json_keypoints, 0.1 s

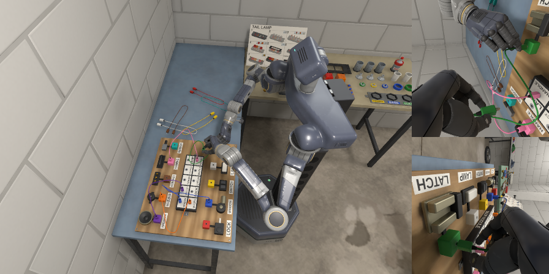R 394 -83 81, 72 14 -68, -18 98 2, 7, tips 15 31 124, 15 62 126, 6 44 74, -10 41 66, -22 39 59. L 468 37 212, 71 -24 -66, 31 95 -1, 3, tips 16 -34 124, 16 -59 125, 7 -45 63, -10 -43 56, -22 -41 51. Base. Camera 530 793 1289, -5 -61 -79, -100 9 0
{"right": {"points": [307.7, -100.2, 163.1, 396.2, -96.0, 81.0, 391.5, -69.9, 81.6], "thumb": [14.6, 31.3, 124.2], "index": [15.2, 62.0, 125.9], "middle": [6.0, 43.6, 74.0], "ring": [-9.8, 40.5, 65.5], "little": [-21.7, 39.1, 59.4]}, "left": {"points": [383.1, 65.3, 291.9, 472.0, 47.7, 212.4, 464.9, 26.1, 212.5], "thumb": [15.6, -34.1, 124.2], "index": [15.7, -58.6, 125.5], "middle": [6.8, -45.1, 62.8], "ring": [-10.1, -43.3, 56.0], "little": [-21.7, -41.3, 51.1]}, "base": [0.0, 0.0, 0.000]}

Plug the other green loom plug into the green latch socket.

{"right": {"points": [309.7, -100.4, 162.6, 397.6, -93.0, 80.6, 394.1, -73.3, 81.1], "thumb": [15.5, 34.7, 124.2], "index": [16.1, 56.7, 125.8], "middle": [6.0, 43.7, 74.5], "ring": [-9.8, 40.5, 66.2], "little": [-21.5, 39.2, 59.5]}, "left": {"points": [383.1, 65.6, 292.0, 471.5, 46.7, 212.4, 465.3, 27.7, 212.6], "thumb": [16.7, -42.3, 122.1], "index": [16.8, -50.6, 123.3], "middle": [6.7, -44.7, 63.1], "ring": [-10.4, -42.8, 56.1], "little": [-21.1, -40.9, 51.6]}, "base": [0.0, -0.2, 0.000]}
